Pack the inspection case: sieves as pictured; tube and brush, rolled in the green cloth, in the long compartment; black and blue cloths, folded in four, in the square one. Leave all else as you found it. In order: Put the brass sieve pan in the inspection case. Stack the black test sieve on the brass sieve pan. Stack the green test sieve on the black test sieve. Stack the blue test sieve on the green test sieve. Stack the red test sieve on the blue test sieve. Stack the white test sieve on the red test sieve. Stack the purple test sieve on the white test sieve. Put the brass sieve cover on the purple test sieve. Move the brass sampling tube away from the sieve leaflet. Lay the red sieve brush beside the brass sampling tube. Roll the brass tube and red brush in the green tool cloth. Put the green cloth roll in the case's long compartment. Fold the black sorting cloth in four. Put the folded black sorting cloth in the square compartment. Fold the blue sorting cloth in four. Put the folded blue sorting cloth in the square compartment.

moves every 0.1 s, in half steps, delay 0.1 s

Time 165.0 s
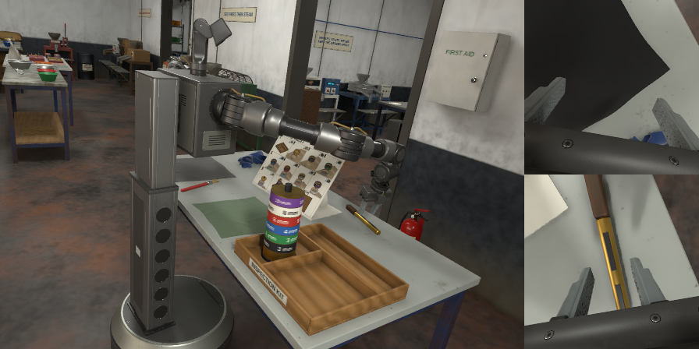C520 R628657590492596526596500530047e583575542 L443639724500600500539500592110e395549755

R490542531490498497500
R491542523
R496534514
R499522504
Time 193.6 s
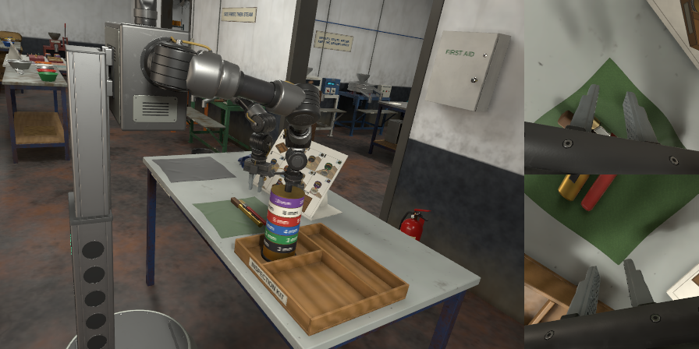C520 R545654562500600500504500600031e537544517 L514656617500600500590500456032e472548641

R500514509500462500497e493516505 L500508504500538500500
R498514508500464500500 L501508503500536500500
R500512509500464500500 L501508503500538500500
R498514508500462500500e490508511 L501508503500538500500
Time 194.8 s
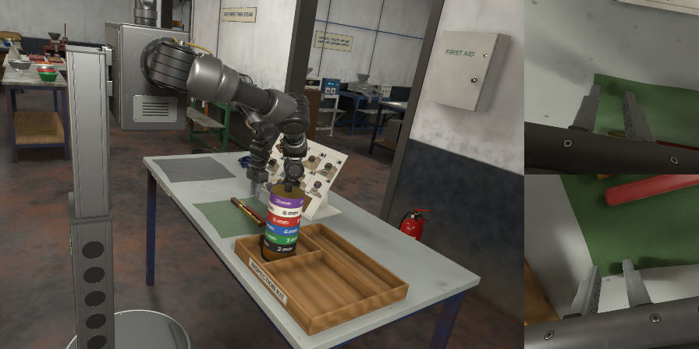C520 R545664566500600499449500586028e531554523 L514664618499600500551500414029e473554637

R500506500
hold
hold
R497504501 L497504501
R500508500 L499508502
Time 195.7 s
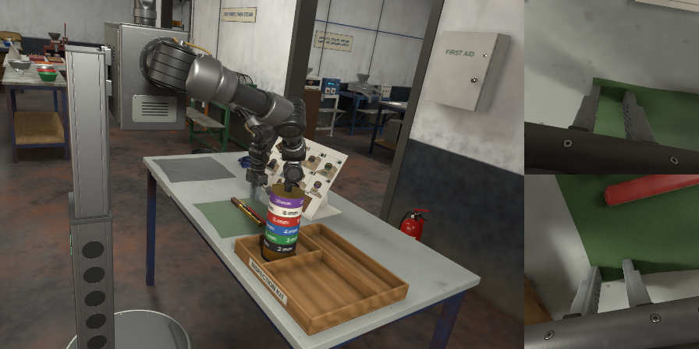C520 R545666566500600500449500586028e530555523 L514666618500600500551500414029e472555636

hold
hold
hold
R499504502500500500496 L501504498500500500497
R498504504500500500492 L502504496500500500504
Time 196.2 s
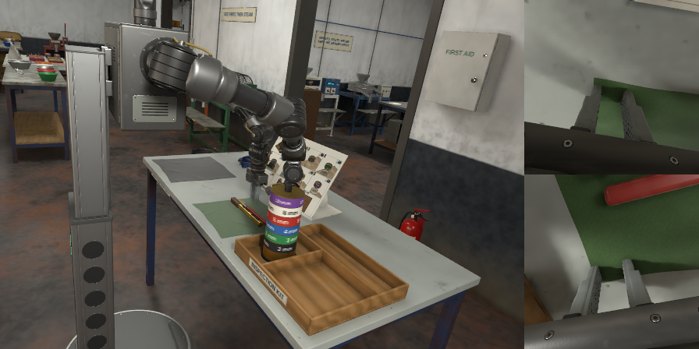C520 R545666566500600500449500586028e531555523 L514666619500600500551500414026e472555636

L503504495
R498504504500500500496 L503504495500500500496
R495504504 L504504493
R495504504500500500496 L503504495499500502496
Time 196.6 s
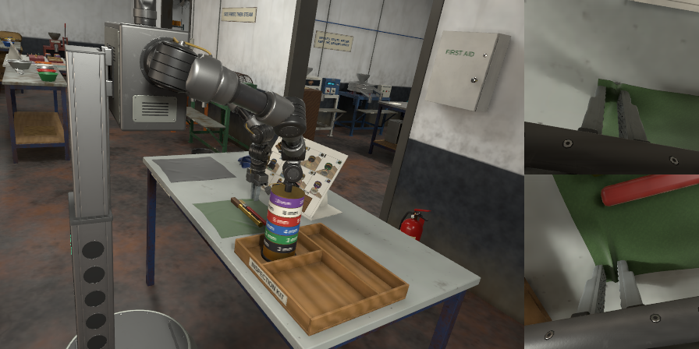C520 R544666567500600500449500586017e530555524 L514666618500600500551500414016e473555636

L503504495
R498504504499500502496 L503504495500500500496
R497504505 L504504493
R497504505500500500495 L503504495500500500495
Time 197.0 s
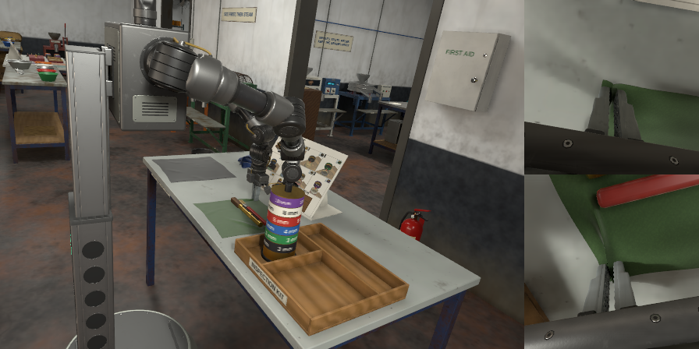C520 R544666568500600500449500586008e530555525 L515666617500600500551500414007e473555635

R497504505 L503504495
R498504504 L502504496
hold
hold
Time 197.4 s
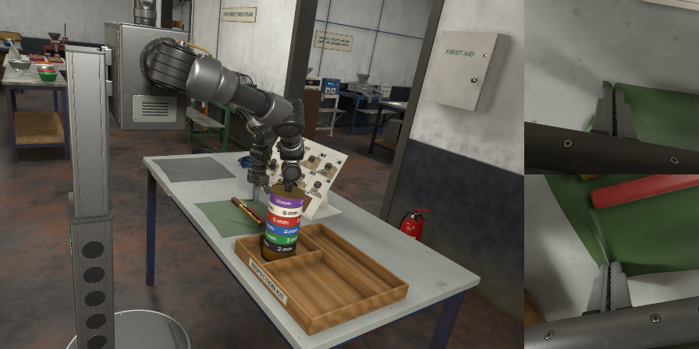C520 R543666569500600500449500586002e529555525 L515666616500600500551500414002e473555634

L501504498
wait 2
R498496499501500498500 L499498497502500496500
R495488497504500493500e516492477 L497488496504500493500e491494522
R493474496506500488500 L494474495506500488500e486488536
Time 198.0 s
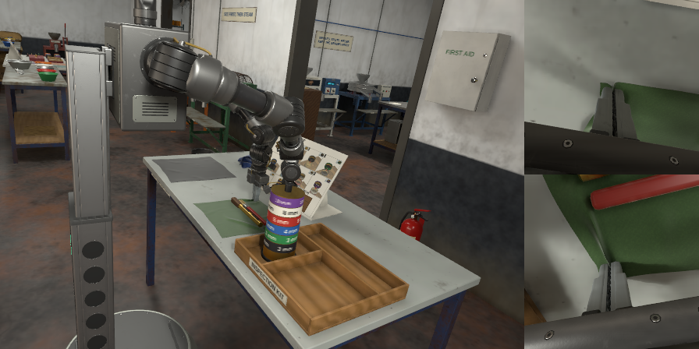C520 R543666569502600501449500586002e531555524 L515666616502600502551500414002e473555635

R488464492510500485500 L490462493507500486500e483482541
R484460492511500483500 L483460489511500483500
R480466487511500483500 L480464487510500480500
R478470486511500483500 L479470484510500480500
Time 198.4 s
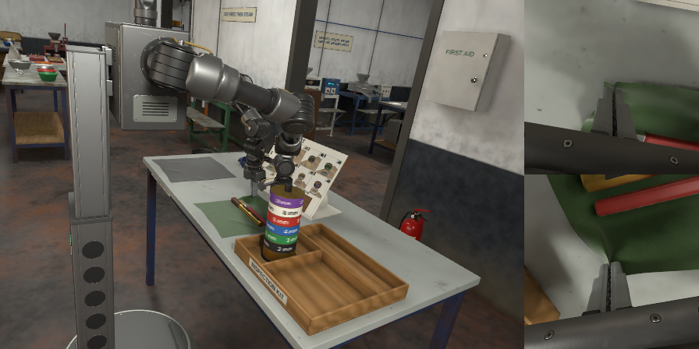C520 R540659567513599508449500586002e536549516 L512659614513599508551500414002e470551643

R476472485512500481500 L475472487510500480500
R472476485512500481500 L473476483511500483500
R469480482510500480500 L469480482512500481500
R465484477510500480500 L465484477512500481500
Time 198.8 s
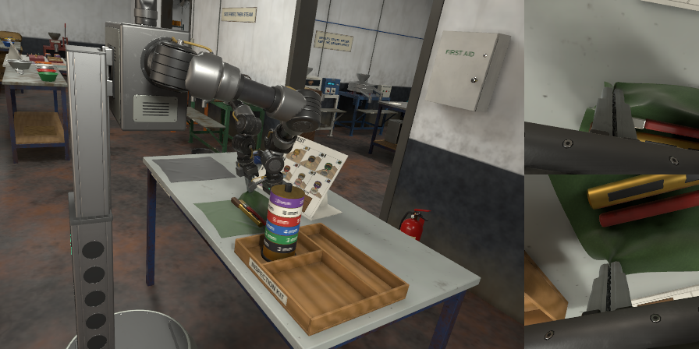C520 R536654565524596515449500586002e538547512 L508654611524596514551500414002e469549645

R463488476512500481500 L460488477512500481500
R458494476512500481500e498526487 L460496477512500481500
R460502477512500481500e492544485 L460504477512500481500
R458512476510500480500e487554491 L459514474512500481500
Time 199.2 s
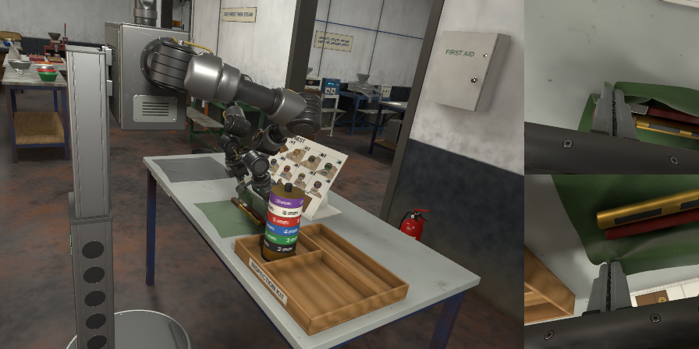C520 R528652560536591522449500586002e539549509 L501652607536591521551500414002e469551644

R463520476510500480500 L461518475512500481500
R467524481509500482500e480558492 L468524479511500483500
R474526484510500485500e481560476 L474526484509500487500
R481524488508500488500 L482526491507500490500
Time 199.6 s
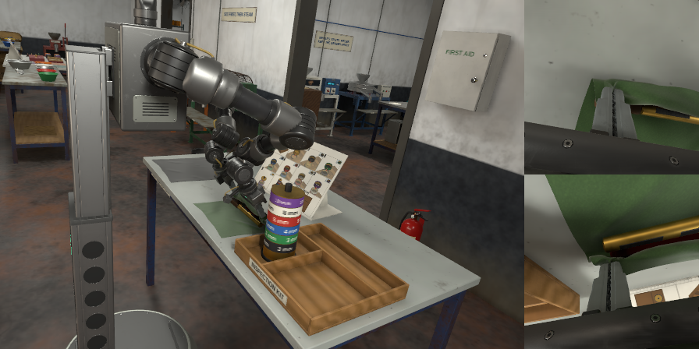C520 R521656556547584528449500586002e536559508 L494656603547584527551500414002e470560636

R488522492505500491500 L488520492505500491500
R495512497 L495512497
hold
hold
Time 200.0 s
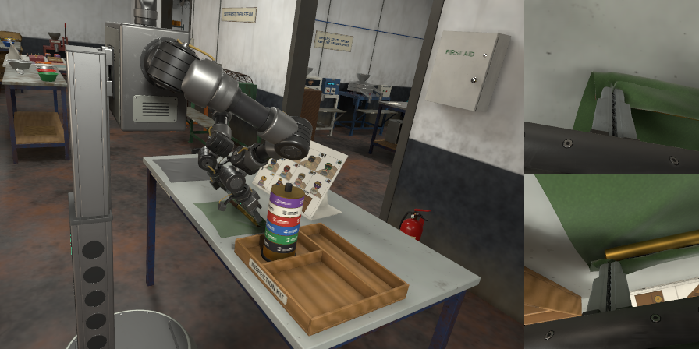C520 R519659555551581530449500586002e533566505 L492659601551581530551500414002e469567631

hold
hold
R500500496500500500510 L496500503500500500510e503496495
R502500492500500500516 L493502505500500500516e501498498
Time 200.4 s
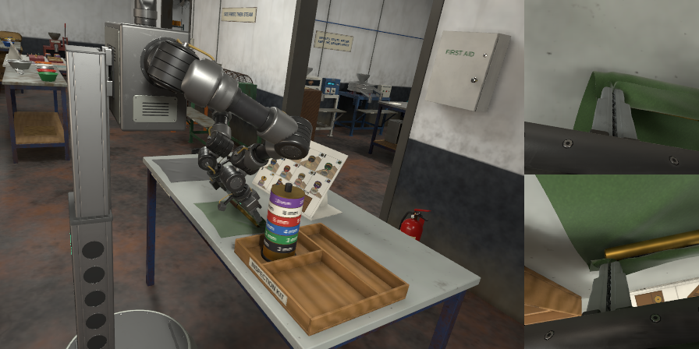C520 R519659554551581530449500586002e534566505 L491659602551581530551500414002e470567631

R501500489 L492502507
R501500489500500500521 L492500507500500500510
R500500491 L492500507
R500500491 L493500505
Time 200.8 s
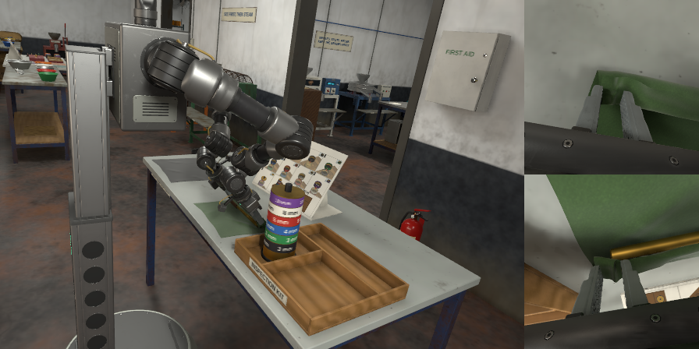C520 R520659553551581530449500586024e534565504 L490659603551581530551500414024e469566632

L494500503
R497500496 L496500500
hold
hold
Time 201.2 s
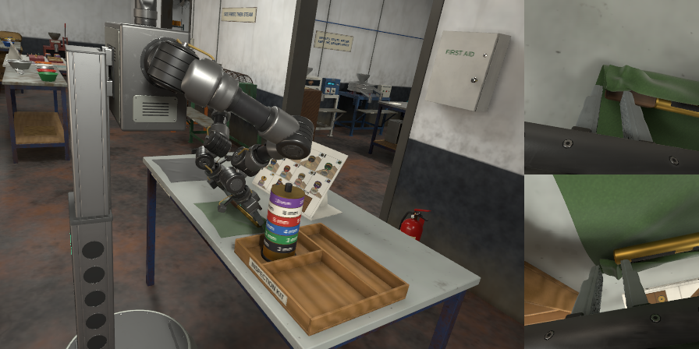C520 R519659552551581530449500586024e534565504 L489659603551581530551500414024e469567632

hold
R489494494497500505500 L489492494497500505500
R480486490494500511500 L481486488494500511500
R473480483492500516500 L473478483492500516500
R471476483490500520500 L471476483490500520500e512470508
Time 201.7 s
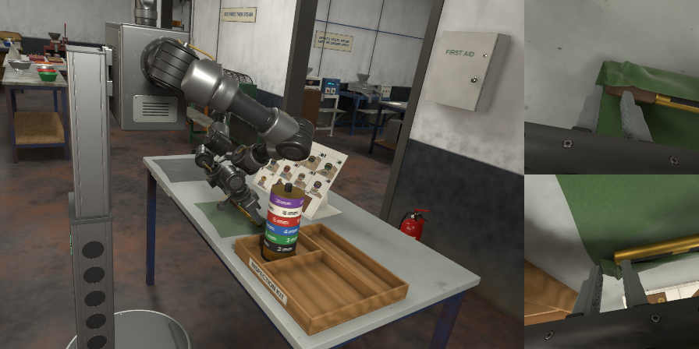C520 R517658550547584528449500586024e535567501 L487658602547584528551500414024e469566633

R474478484486500522500 L472478488486498522500e507462522
R480482490484500523500 L479484493485498524500e499460536
R485486494484500523500 L482488495484500526500
R484488496485502524500 L484488496484500526500
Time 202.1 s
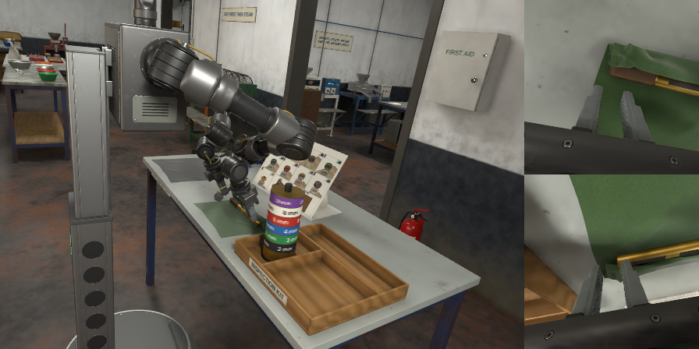C520 R513654548536591522448500586024e536564501 L482654599536591522552500414024e470560637

R485486494484502526500 L484486496484500526500
R486486493484500526500 L483484493485500524500
R485486494484500526500 L483484493485500524500
R483486493485500524500e510474503 L485484494484500526500
